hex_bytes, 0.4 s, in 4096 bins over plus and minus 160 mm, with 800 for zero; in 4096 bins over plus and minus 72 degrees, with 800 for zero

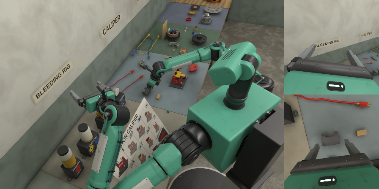R -9 1047 1099, -32 94 15, 42 0 91, 88. L -258 600 640, -66 7 75, 74 22 64, 110. Base. Camera 1099, -4 71 70, 100 6 0

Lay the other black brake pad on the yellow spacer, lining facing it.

7F07E28C180D80280532F800800800800800800000800800800
